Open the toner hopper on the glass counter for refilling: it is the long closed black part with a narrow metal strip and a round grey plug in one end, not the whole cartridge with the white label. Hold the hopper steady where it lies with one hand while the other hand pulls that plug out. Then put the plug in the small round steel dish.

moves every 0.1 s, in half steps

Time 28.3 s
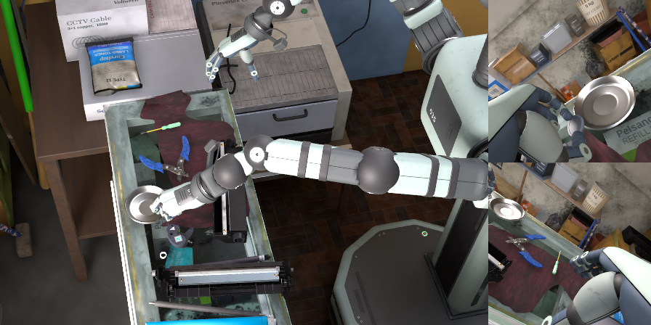C554 R502835557502597475400500496081t513489603i517589604m503589606r490590603e574782619 L469862484479596520591512539010t515477590i514445592m506463554r492465549e572811476

L492500502518474510500
L492500502518474510500
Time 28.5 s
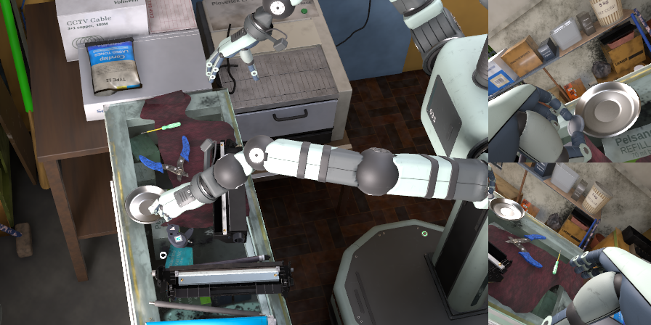C554 R502835556501597475400500496081t513489603i517589604m503589606r490590603e574782619 L467862484473593524586512549010t515477590i514445592m506463554r492465549e571813476

L492500502518472510500
L492502504518472510500
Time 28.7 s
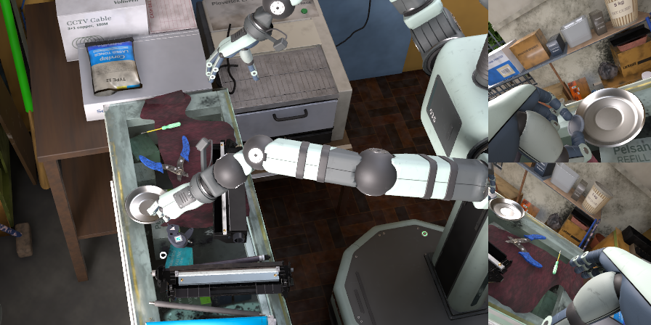C554 R502835556501597475400500496081t513489603i517589604m503589606r490590603e574782619 L466862485467590527580512558010t515477590i514445592m506463554r492465549e571814477

L492504504518474508500
L490504502518476508500
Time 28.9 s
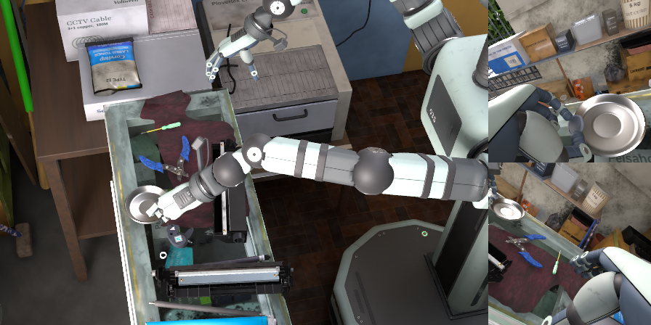C554 R502835556501597475400500496081t513489603i517589604m503589606r490590603e574782619 L464862485461587530574510567010t515477590i514445592m506463554r492465549e570816479

L492506502516478508500
L492506500512480508500
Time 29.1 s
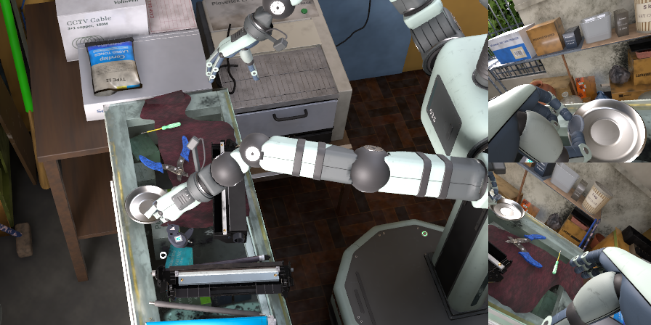C554 R502835556501597475400500496081t513489603i517589604m503589606r490590603e574782619 L462863486456584532568508573010t515477590i514445592m506463554r492465549e570819482

L494506502510484506500
L492504504508492506500e498542544
